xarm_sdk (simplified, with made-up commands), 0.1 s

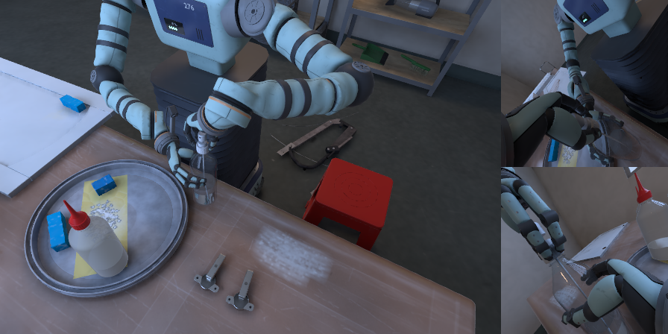R 425 271 118, -29 93 -22, 95 30 -1, 56, tips 13 4 105, 18 72 105, 4 73 105. L 421 268 203, 0 -1 -100, 18 98 -1, 18, tips 19 -24 104, 20 -54 105, 3 -55 104. Camera 791 563 679, -59 -27 -76, -47 88 5
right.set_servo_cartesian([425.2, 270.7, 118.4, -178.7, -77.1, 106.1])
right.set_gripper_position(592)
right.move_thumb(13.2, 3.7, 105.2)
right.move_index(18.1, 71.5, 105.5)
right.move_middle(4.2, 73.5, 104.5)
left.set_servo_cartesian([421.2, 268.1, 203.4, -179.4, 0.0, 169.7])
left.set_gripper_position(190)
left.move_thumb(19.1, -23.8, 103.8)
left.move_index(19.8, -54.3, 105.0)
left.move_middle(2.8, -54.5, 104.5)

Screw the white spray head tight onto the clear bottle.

right.set_servo_cartesian([425.2, 270.8, 118.4, -177.8, -77.1, 105.6])
right.set_gripper_position(432)
right.move_thumb(14.6, 24.9, 104.2)
right.move_index(16.8, 56.2, 103.6)
right.move_middle(4.3, 65.5, 103.5)
left.set_servo_cartesian([420.9, 268.4, 202.7, -179.6, -0.1, 169.5])
left.set_gripper_position(37)
left.move_thumb(13.1, -54.6, 89.9)
left.move_index(17.5, -37.1, 98.7)
left.move_middle(4.1, -39.3, 97.6)
